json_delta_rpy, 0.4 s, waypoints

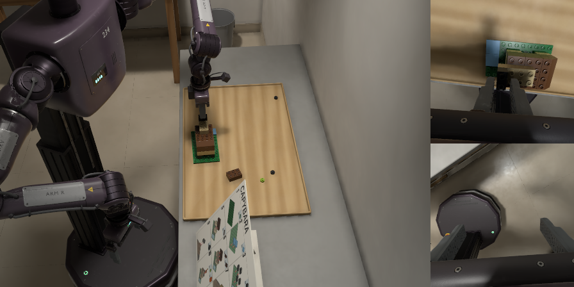R 305 -297 128, 0 0 -100, 0 -100 0, 110. L 306 256 146, 0 0 -100, 45 -89 0, 23. Base. Camera 824 -846 1286, -27 63 -73, 93 37 -3

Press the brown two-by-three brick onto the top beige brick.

{"right": {"position": {"x": 0.0, "y": -0.4, "z": -0.1}}, "left": {"position": {"x": 51.6, "y": -39.6, "z": 14.7}, "rotation": {"roll": 0.3, "pitch": 0.2, "yaw": 0.0}, "grip": 0.43}, "base": {"forward": -0.3, "left": 0.2, "turn_left": 0.0}}
